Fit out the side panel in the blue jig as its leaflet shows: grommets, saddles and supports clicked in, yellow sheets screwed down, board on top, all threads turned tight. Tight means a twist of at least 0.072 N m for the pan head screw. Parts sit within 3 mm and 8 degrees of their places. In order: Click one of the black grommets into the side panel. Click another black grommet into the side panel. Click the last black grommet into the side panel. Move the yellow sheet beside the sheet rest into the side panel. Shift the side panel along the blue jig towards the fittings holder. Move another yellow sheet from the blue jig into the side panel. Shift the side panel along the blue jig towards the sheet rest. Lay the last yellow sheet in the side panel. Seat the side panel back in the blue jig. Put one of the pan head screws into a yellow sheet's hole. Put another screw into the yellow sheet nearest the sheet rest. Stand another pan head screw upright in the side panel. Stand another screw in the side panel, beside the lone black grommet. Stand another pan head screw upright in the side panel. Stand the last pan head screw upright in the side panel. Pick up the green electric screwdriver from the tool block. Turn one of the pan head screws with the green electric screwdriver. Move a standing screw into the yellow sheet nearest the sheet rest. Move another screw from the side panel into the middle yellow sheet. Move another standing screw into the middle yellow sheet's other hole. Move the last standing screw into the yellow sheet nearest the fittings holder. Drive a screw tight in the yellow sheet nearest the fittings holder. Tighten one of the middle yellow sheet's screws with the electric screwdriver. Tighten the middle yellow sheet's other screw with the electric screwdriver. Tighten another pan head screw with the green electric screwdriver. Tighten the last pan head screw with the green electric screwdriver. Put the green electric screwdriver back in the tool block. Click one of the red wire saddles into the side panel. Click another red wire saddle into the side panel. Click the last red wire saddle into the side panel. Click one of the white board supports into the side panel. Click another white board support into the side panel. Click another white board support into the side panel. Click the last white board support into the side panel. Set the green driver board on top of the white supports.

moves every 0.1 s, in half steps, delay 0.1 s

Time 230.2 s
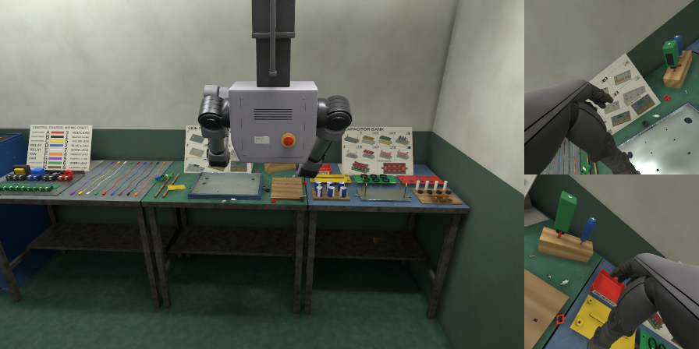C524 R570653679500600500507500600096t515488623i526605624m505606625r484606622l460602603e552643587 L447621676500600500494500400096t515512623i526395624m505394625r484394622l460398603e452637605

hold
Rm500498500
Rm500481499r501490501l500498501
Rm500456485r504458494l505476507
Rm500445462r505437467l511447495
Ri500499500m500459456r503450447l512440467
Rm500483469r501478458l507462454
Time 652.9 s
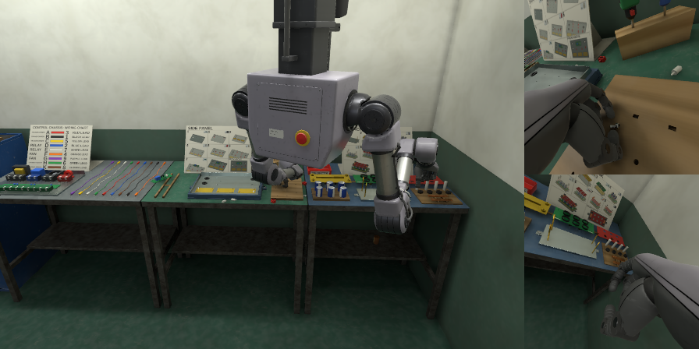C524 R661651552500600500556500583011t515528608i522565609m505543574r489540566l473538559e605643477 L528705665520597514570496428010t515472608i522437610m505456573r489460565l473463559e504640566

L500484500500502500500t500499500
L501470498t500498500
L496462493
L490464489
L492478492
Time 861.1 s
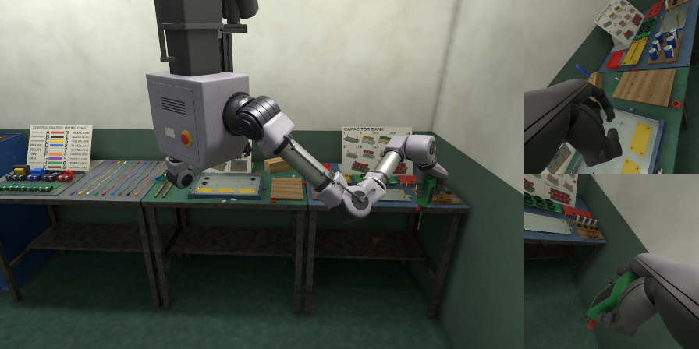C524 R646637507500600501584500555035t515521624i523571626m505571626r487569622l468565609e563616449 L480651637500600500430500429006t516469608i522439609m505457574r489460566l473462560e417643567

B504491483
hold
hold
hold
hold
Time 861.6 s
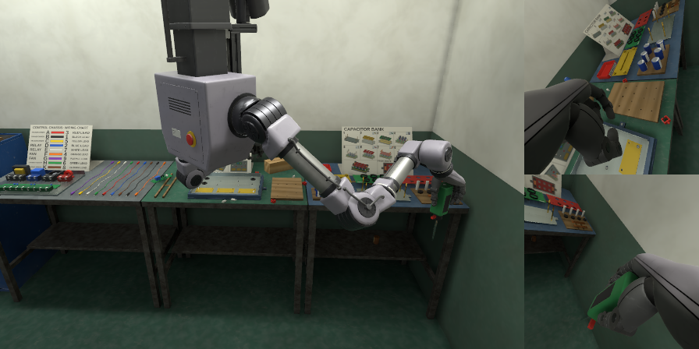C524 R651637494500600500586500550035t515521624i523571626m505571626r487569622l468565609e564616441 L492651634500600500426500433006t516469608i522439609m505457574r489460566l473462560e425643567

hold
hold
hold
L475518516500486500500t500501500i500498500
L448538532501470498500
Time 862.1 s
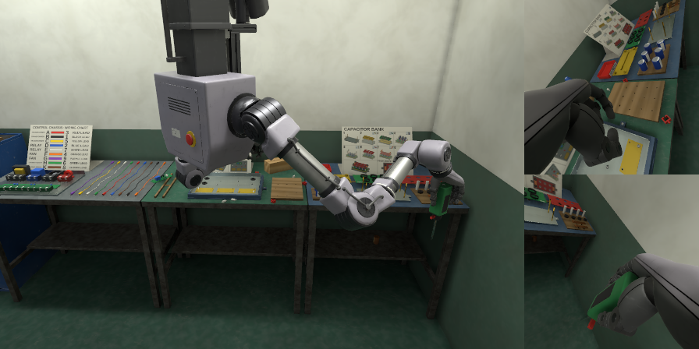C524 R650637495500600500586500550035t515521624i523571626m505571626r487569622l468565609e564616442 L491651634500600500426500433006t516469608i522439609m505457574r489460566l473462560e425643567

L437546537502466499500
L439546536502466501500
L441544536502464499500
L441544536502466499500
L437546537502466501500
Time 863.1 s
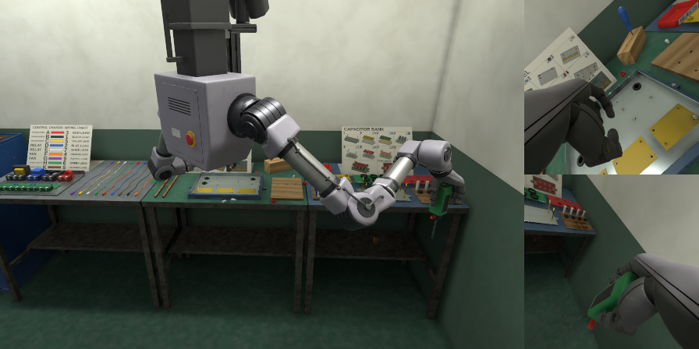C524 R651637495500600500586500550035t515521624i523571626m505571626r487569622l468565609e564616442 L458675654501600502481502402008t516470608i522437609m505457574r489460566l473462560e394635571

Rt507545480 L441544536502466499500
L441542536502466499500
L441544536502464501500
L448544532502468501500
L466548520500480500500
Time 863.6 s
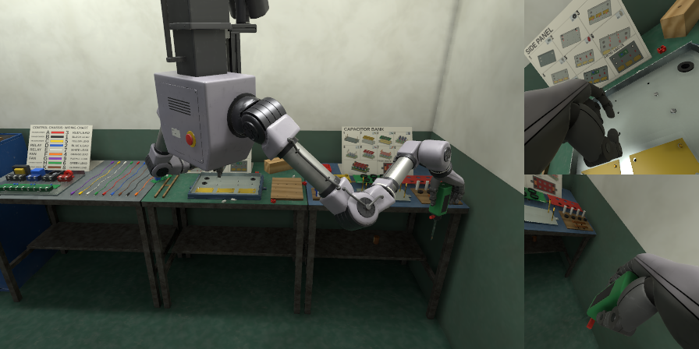C524 R650637495500600500586500550035t517521624i523571626m505571625r487568621l468565609e564616442 L441687664501600504514504401008t516470608i522437609m505457574r489460566l473462560e392633574

L483546510500492500500
Rt504544481i498474491 L498526501
L502508499
L500500500
hold
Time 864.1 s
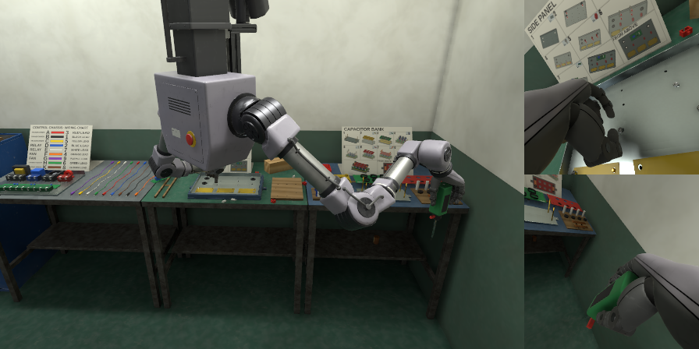C524 R651637495500600500586500550035t518521624i523571626m505571625r487568621l468565609e564616442 L437696667501600504523503403008t516470608i522437609m505457574r489460566l473462560e395634574

hold
hold
L502510501
Rt503544481 L502520501502500501500
L502524501
L501524498499498502500
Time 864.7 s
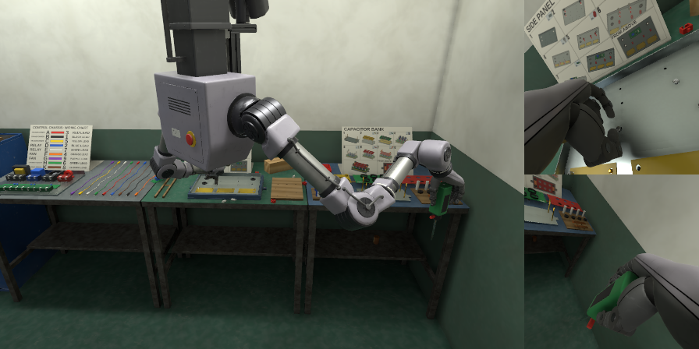C524 R651637495500600500586500550035t517521624i523571626m505571625r487568621l468565609e564616442 L437698667500600504523504403008t516470608i522437609m505457574r489460566l473462560e396635574

L500514500
L502504501
hold
hold
L500504500
L500506500
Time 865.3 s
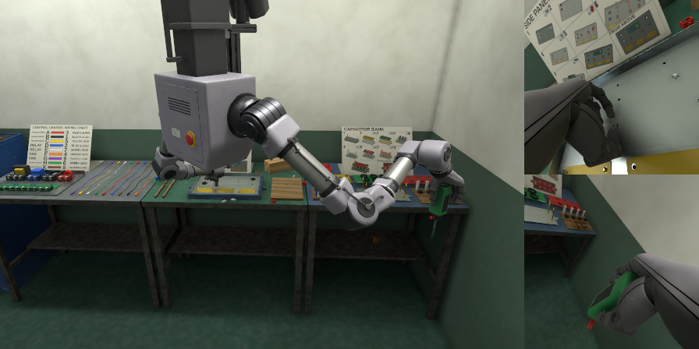C524 R651637495500600500586500550035t517521624i523571626m505571626r487568621l468565609e564616442 L436701667500600504524504403008t516470608i522437609m505457574r489460566l473462560e399636574

L501506498
L501506498
hold
Lt500501501
hold
hold
Lt500502502
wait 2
Rt503544481 Lt500498501i500503500
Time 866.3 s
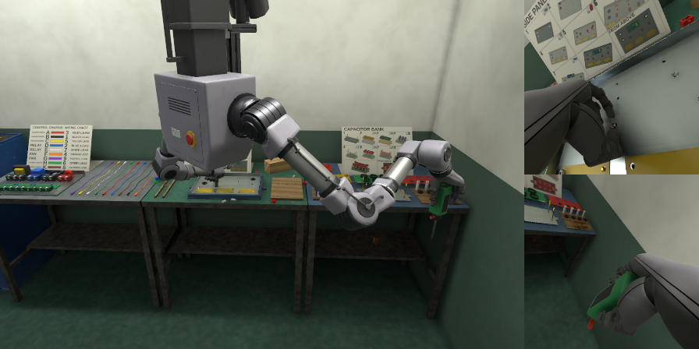C524 R651637495500600500586500550035t517521624i523571626m505571626r487568621l468565609e564616442 L436702667500600504524504403008t516470608i522437609m505457574r489460566l473462560e399636573

Lt500496501i500505500
hold
Li500505500
Lt500498500i500505500
Lt500498500i500505500
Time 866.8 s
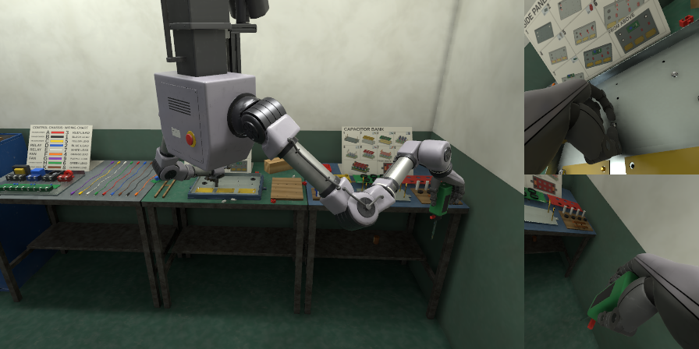C524 R651637495500600500586500550035t515521624i523571626m505571626r487569621l468565609e564616442 L437702667500600504524504403002t516466608i522442610m505457574r489460566l473462560e399636573

Lt500497501i500505500
Lt500497501i500499500
Lt500500499i500501499
Lt501498498i500504497m500500497r500500498l500500498
Lt500499499r500500497
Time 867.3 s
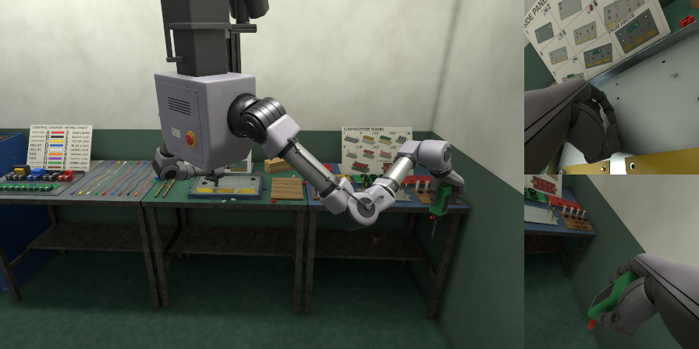C524 R651637495500600500586500550035t515521624i523571626m505571626r487569621l468565609e564616442 L437702667500600504524504403000t516464608i522445610m505457574r489460566l473462560e399636573

Lt500497499m500500497l500500497
Lm500500497r500500497
Lm500500497r500500497l500500498
Lm500500497l500500498
Lm500500497r500499498
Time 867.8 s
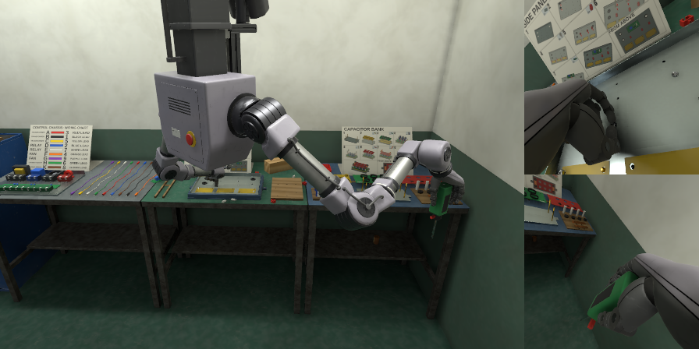C524 R651637495500600500586500550035t515521624i523571626m505571626r487569621l468565609e564616442 L436702667500600504524504403000t515464607i521446609m505456569r489460561l473462556e399636573

hold
Lm500499498r500499499l500499499
hold
L501500498
L500496500
L500492500
L502486501t501496499i499505498m500500499r500499498l500499498
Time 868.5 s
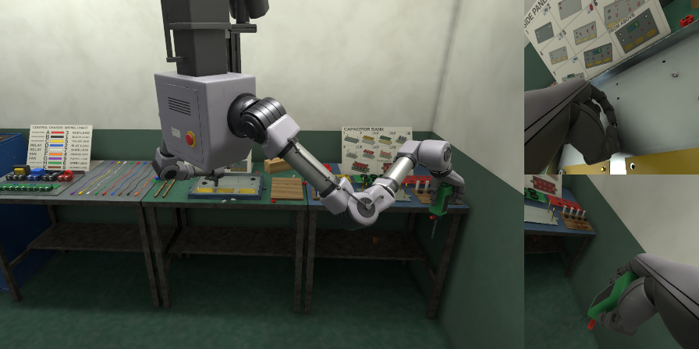C524 R651637495500600500586500550035t515521624i523571626m505571626r487569621l468565609e564616442 L436702667500600504524504403000t515464607i521446609m505455565r488459559l473461554e399636573

L502480501
L502476501
L500482500t501495498i499505497m500500498r500499499l500499499
L500492500
L502498501
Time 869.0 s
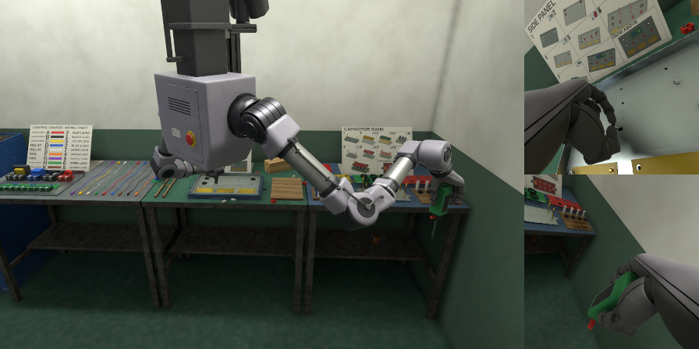C524 R651637495500600500586500550035t515521624i523571626m505571626r487569621l468565609e564616442 L436697667499600504524504403000t515465608i521447610m505455564r488458557l472460552e396635574

hold
hold
L496494484501502498500
L492488469
L488492458
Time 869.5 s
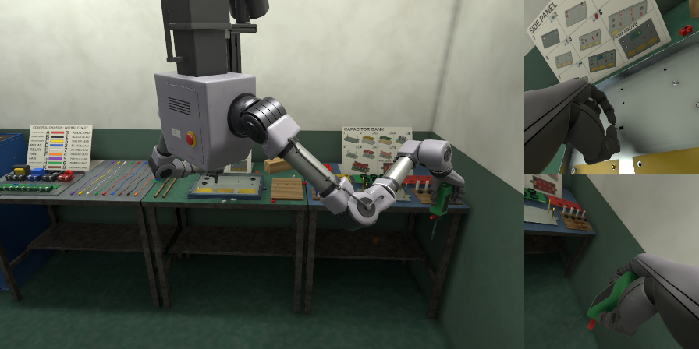C524 R651637495500600500586500550035t515521624i523571626m505571626r487569621l468565609e564616442 L436696666500600504523504403000t515464608i521447610m505455563r488457557l472460551e395634573

L489498454
L490500452
L488502451
L489502454
L490504460
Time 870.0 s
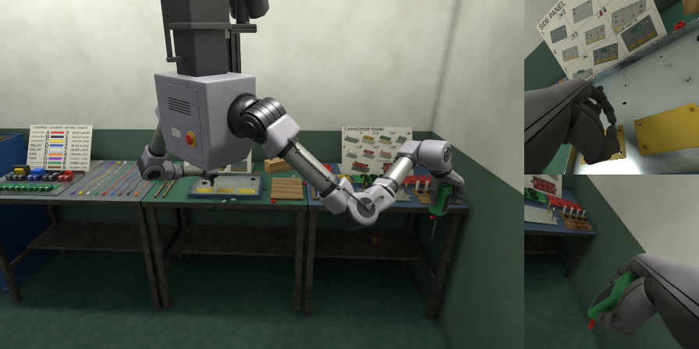C524 R651637495500600500586500550035t515521624i523571626m505571626r487569621l468565609e564616442 L433695653500600505523505403000t515464608i521447610m505455563r488457557l472460551e386632565

L493508471
L496510482
L500508492
hold
L500500500
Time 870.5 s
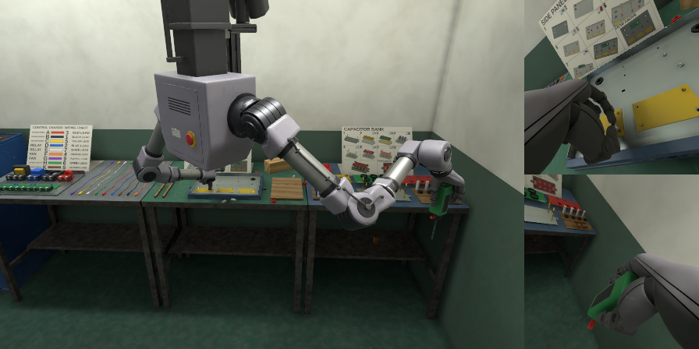C524 R651637495500600500586500550035t515521624i523571626m505571626r487569621l468565609e564616442 L431697646500600505523504403000t515464608i521447610m505455563r488457557l472460551e383632560

hold
hold
L502502501498500499500
L500506500496500499500
Rt505544481 L500506500496498501500
L500504500496498501500
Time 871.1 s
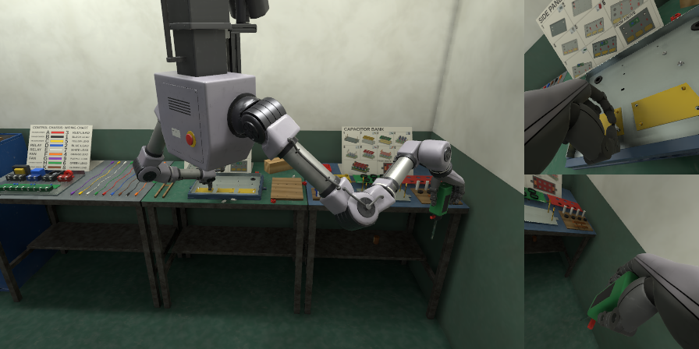C524 R651637495500600500586500550035t515521624i523571626m505571626r487569621l468565609e564616442 L431698646501600503523502403000t515464608i521447610m505455563r488457557l472460551e383632560

hold
hold
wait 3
L502502499
L502504499
hold
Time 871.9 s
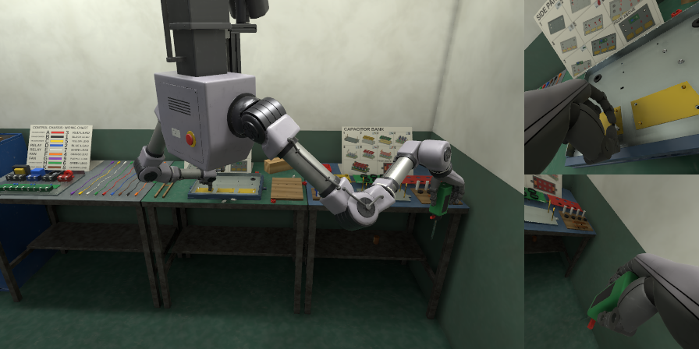C524 R651637495500600500586500550035t516521624i523571626m505571626r487569621l468565609e564616442 L431698646500600501524501403000t515464608i521447610m505455563r488457557l472460551e384632560

L500504500
L500504500
hold
L501502498
hold
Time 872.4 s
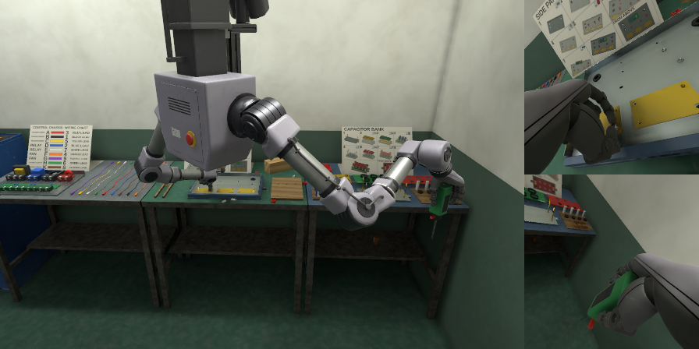C524 R651637495500600500586500550035t516521624i523571626m505571626r487569621l468565609e564616442 L431699646500600501524501403000t515464608i521447610m505455563r488457557l472460551e385632560

L500502500
hold
hold
hold
hold
L502502501
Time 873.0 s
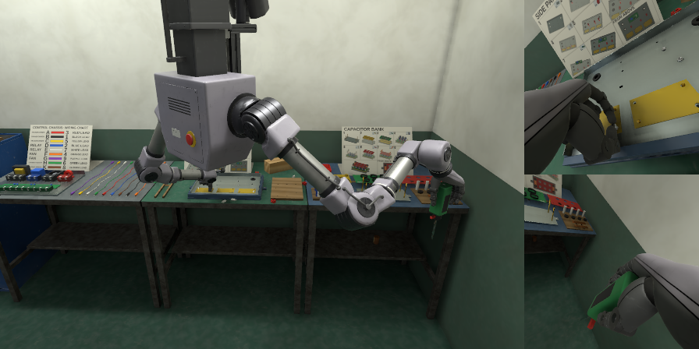C524 R651637495500600500586500550035t516521624i523571626m505571626r487569621l468565609e564616442 L431699646500600501524501403000t515464608i521447610m505455563r488457557l472460551e385632560

L500504500t502495498r500500499l500500499
hold
hold
L502500501
hold
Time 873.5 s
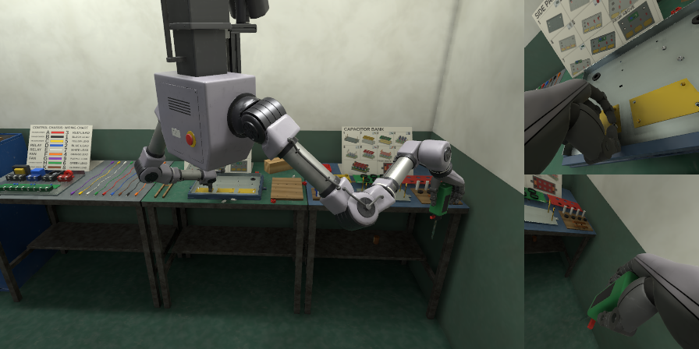C524 R651637495500600500586500550035t516521624i523571626m505571626r487569621l468565609e564616442 L431700646500600501524501403000t516465608i521447610m505455563r488457556l472460551e385633560

hold
hold
L500502500
L500504500
hold
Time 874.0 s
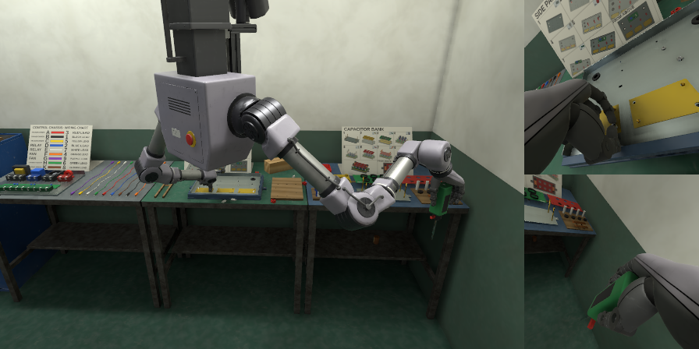C524 R651637495500600500586500550035t516521624i523571626m505571626r487569621l468565609e564616442 L431700646500600501524501403000t516465608i521447610m505455563r488457556l472460550e385633560

L502502501
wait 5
Lt501498499i500503498
Lt500501500i500501500
Li500499500
Lt500501500
Lt500501500i500498500
Lt500502500i500498500
Lt500505500i500494500m500500501
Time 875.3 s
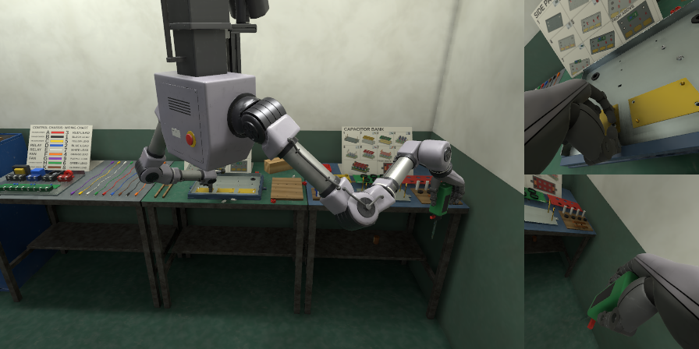C524 R651637495500600500586500550035t516521624i523571626m505571626r487569621l468565609e564616442 L431701646500600501524501403000t516466608i522446610m505455563r488457556l472460550e386633560

Li501493500m500501505r500502505l500501504
Lt500502500m500500506r500503506
Lm500500506r500503507l500501504
Lm500500506r500501505l500501504
Rt506544481r501493498 Lm500501505r500500504l500501504
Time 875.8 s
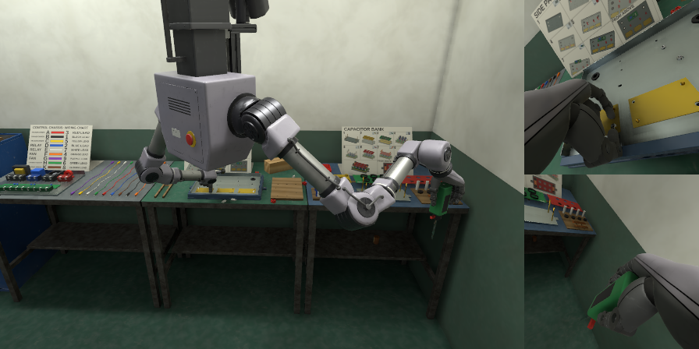C524 R651637495500600500586500550035t516521624i523571626m505571626r487569621l468565609e564616442 L431701646500600501524501403008t516470608i522438610m505456569r489460562l473461554e386633560

L501496498t500501501i500499500l500501504
L501488498
L500478500m500500501r500500501
L500468500
L502472501
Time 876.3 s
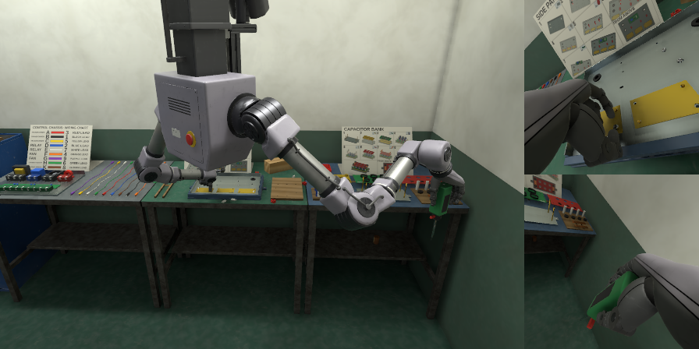C524 R651637495500600500586500550035t517521624i523571626m505571626r487568621l468565609e564616442 L431698646500600501524501403008t516471609i522437610m505457574r489460566l473462559e384632560

L502486501
hold
hold
hold
L522502520
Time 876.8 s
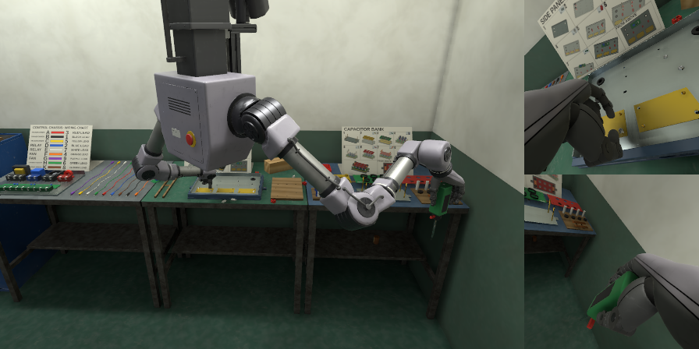C524 R651637495500600500586500550035t517521624i523571626m505571626r487568621l468565609e564616442 L431694646500600501524501403009t516471609i522437610m505457574r489460566l473462559e382631561

L543504540
L555502550502502501500
Rt503544482 L553502549
L549502548502500501500
L551502549
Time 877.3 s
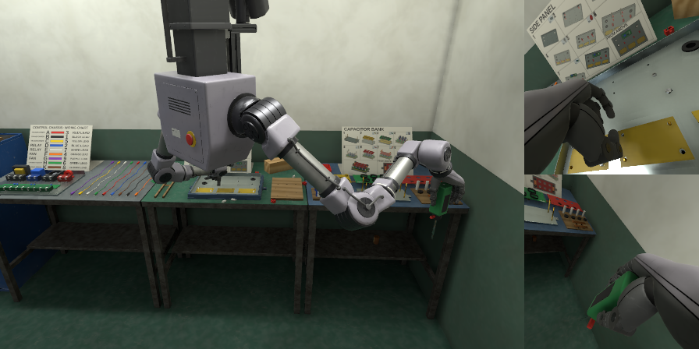C524 R650637495500600500586500550035t517521624i523571626m505571626r487568621l468565609e564616442 L443695657500600502523502403009t516471609i522437610m505457574r489460566l473462559e396637567

L552504547
L552504547502500499500
L552502547
L552502547502500501500
L552502547
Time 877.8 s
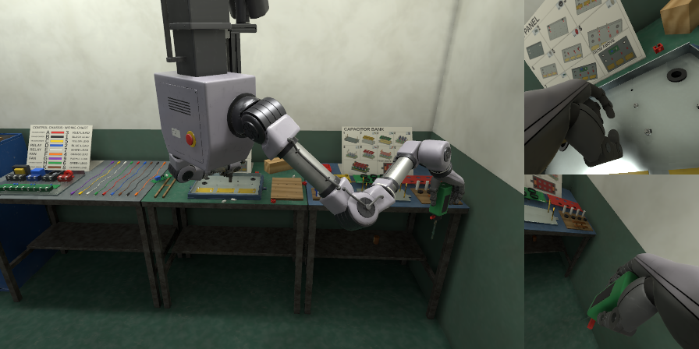C524 R651637495500600500586500550035t516521624i523571626m505571626r487568621l468565609e564616442 L456696669501600503523502403009t516471609i522437610m505457574r489460566l473462559e415640575

L549502544502500501500
L528500528
L510500509
hold
hold
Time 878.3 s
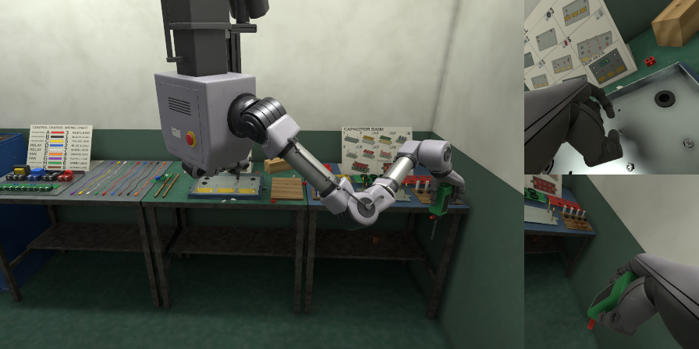C524 R651637495500600500586500550035t516521624i523571626m505571626r487568621l468565609e564616442 L465696678500600503523503403009t516471609i522437610m505457574r489460566l473462559e429638582

L500510500502500499500
L500520500
L501524498
L502520501
hold
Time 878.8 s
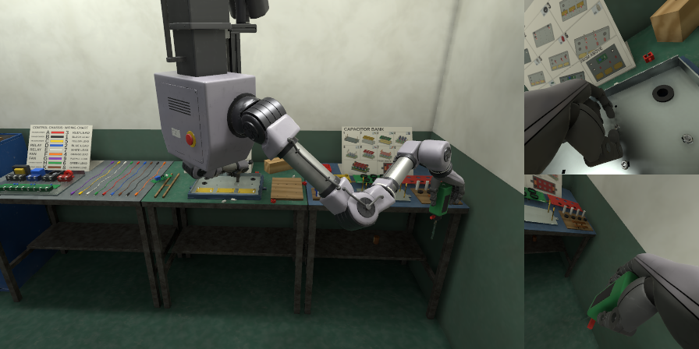C524 R651637495500600500586500550035t516521624i523571626m505571626r487568621l468565609e564616442 L465700677500600504523504403009t516471609i522437610m505457574r489460566l473462559e429638582

L500504500
hold
hold
L502504499
L502508499
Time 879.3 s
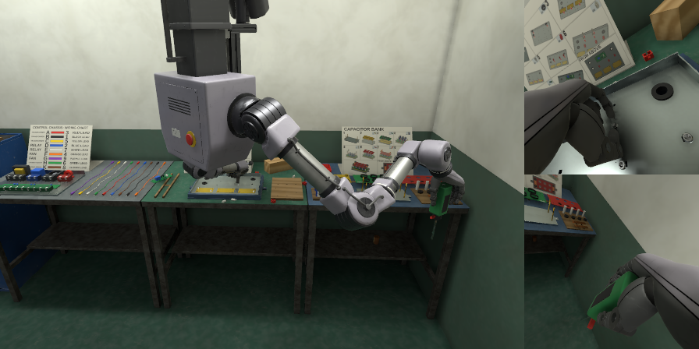C524 R651637495500600500586500550035t516521624i523571626m505571626r487568621l468565609e564616442 L465702678500600504523504403009t516471609i522437610m505457574r489460566l473462559e430638582

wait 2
Lt500498500i500502500
Lt500495500i500505500
hold
Li500505500
Lt500498501i500505500
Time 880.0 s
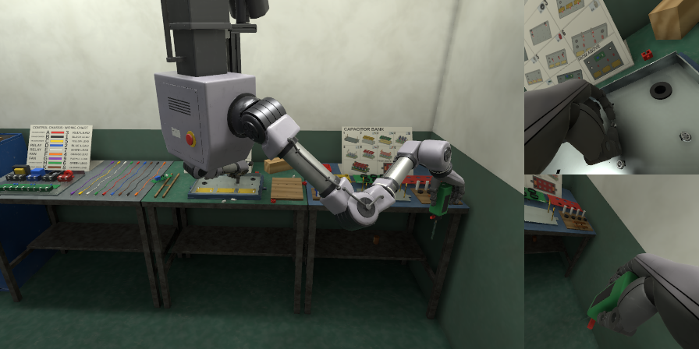C524 R651637495500600500586500550035t516521624i523571626m505571626r487568621l468565609e564616442 L465702677501600504523504403004t516467608i522440610m505457574r489460566l473462559e430638582

Li500505500
Lt500497501i500505500
Lt500496500i500500499
Lt500500499i500502499
Lt501498498i500504497m500500498r500500499l500500499
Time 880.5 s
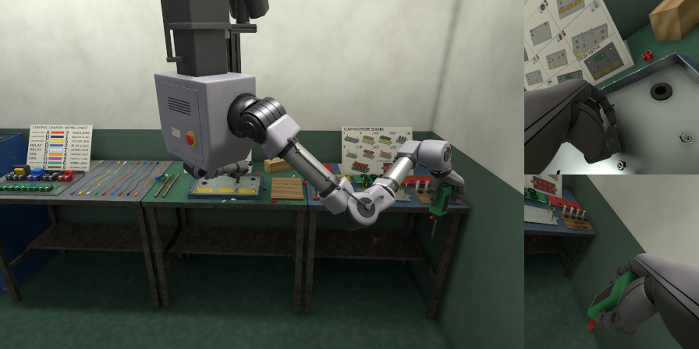C524 R651637495500600500586500550035t516521624i523571626m505571626r487568621l468565609e564616442 L465702678501600505523504403000t515464609i521446610m505457574r489460566l473462559e430638582

Lt501498498i500506497m500500497r500500497l500500497
Lm500500497
Lt500496499m500500497r500500497
Li500506497m500500497r500500497l500500498
Lm500500497r500500497l500500498
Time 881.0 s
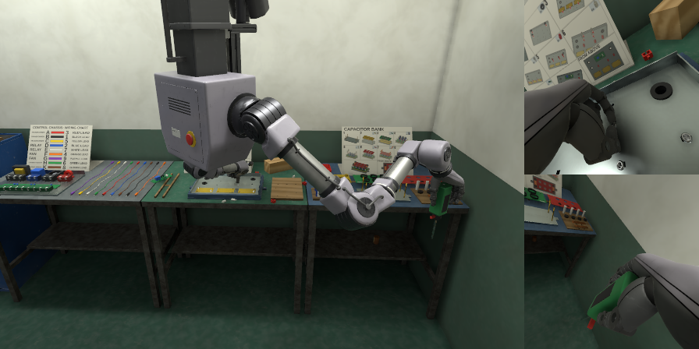C524 R651637495500600500586500550035t516521624i523571626m505571626r487568621l468565609e564616442 L465702678500600504523504403000t516464608i521446610m505457571r489460563l473462557e430638582

Lm500500497r500500497l500500498
Lm500500497r500499497l500499498
hold
L501498498t501496498m500500497r500499498l500499498
L500494500
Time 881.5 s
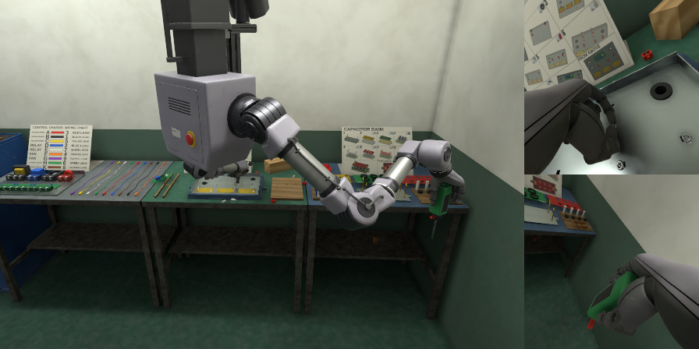C524 R651637495500600500586500550035t516521624i523571626m505571626r487568621l468565609e564616442 L465702678500600504523504403000t515464608i521446610m505457566r488459558l473461554e430638582

L500488500
L500482500m500499498r500499499l500499498
L500478500t501497499i500504498m500499499l500499499
L500476500t501498500i500502499m500499501r500499501l500500501
L500484500t501498499m500500503r500500502l500501502
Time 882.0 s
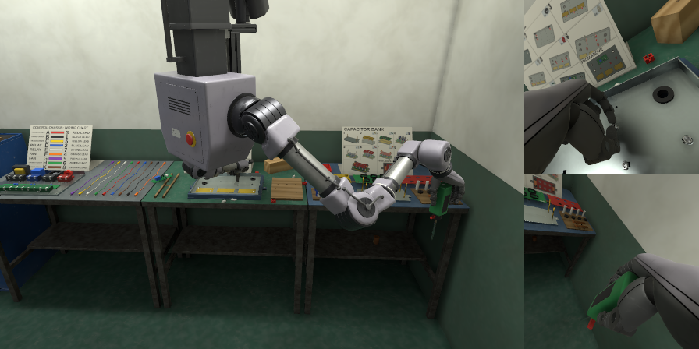C524 R651637495500600500586500550035t516521624i523571626m505571626r487568621l468565609e564616442 L465699677500600504523504403000t515465608i521447610m505456563r488458557l472460551e429638582

Lm500500504r500501503l500501502
Lt501497499i500503499l500501502
hold
hold
hold
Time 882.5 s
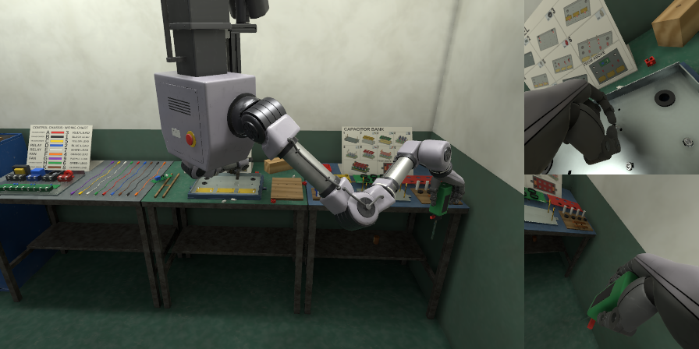C524 R651637495500600500586500550035t516521624i523571626m505571626r487568621l468565609e564616442 L465697677500600504523504403000t515465609i521447610m505456567r488459560l473462554e428638582

L490494489
L477490477
L467492469
L465496466
L464500464
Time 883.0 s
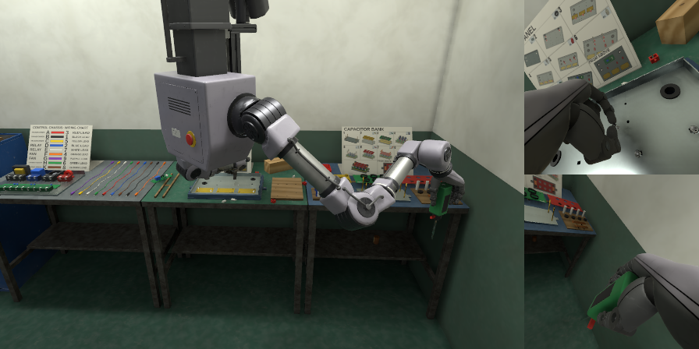C524 R650637495500600500586500550035t516521624i523571626m505571626r487568621l468565609e564616442 L461695673500600505523504403000t515465609i521447610m505456567r488459560l473462554e422639578

L462500463
L463500461
L463502461
L462502463
L462500463
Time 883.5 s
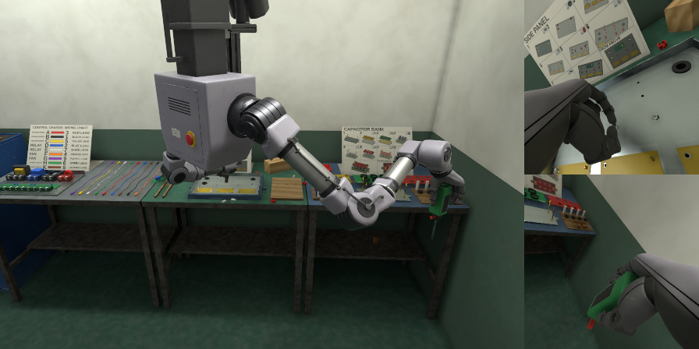C524 R651637495500600500586500550035t516521624i523571626m505571626r487568621l468565609e564616442 L450695663500600505523504403000t515465609i521447610m505456567r488459560l473462554e407639571

L467502469
L475506477
L484510483
L489512487
L494508492
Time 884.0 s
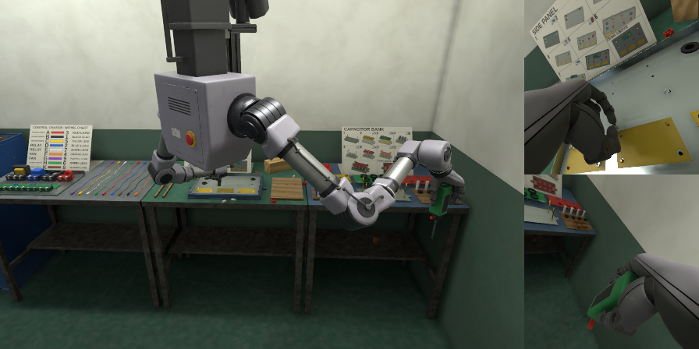C524 R651637495500600500586500550035t516521624i523571626m505571626r487568621l468565609e564616442 L442696655500600505523504403000t515465609i521447610m505456567r488459560l473462554e396637565

hold
hold
hold
hold
L500504500488500505500
L500508500479500509500
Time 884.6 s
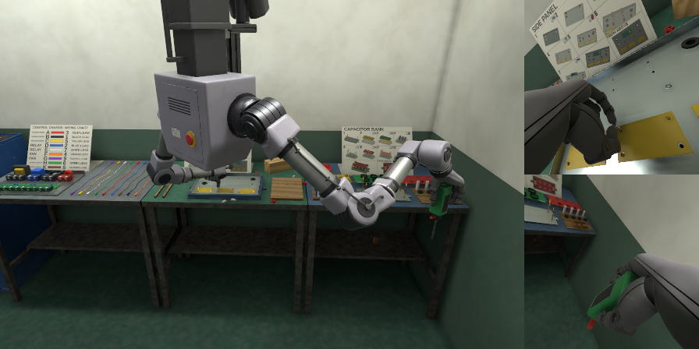C524 R651637495500600500586500550035t516521624i523571626m505571626r487568621l468565609e564616442 L441697654500600503523503403000t515465609i521447610m505456567r488459560l473462554e396637564

L502504501486500507500
L502500501
L501500498498500501500
Rr501492497
hold
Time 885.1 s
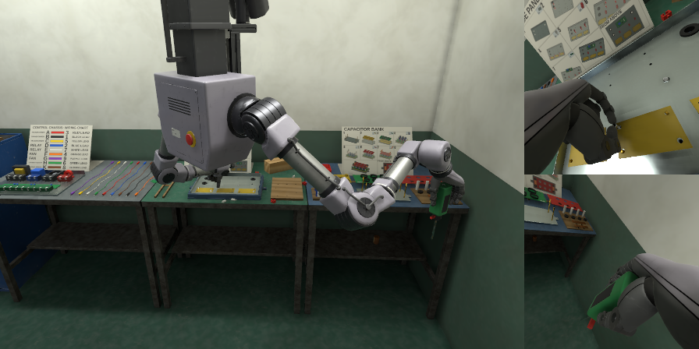C524 R651637495500600500586500550035t516521624i523571626m505571626r487568621l468565609e564616442 L441698654496600494523495403000t515465609i521447610m505456567r488459560l473462554e399638568

hold
hold
L500502500
L501504502
hold
L500502500
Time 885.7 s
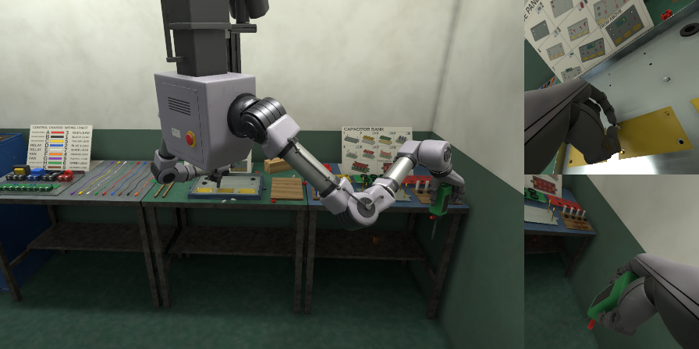C524 R651637495500600500586500550035t516521624i523571626m505571625r487568621l468565609e564616442 L441698654496600494523495403000t515465609i521447610m505456567r488459560l473462554e399638568

L500504500
hold
hold
hold
hold
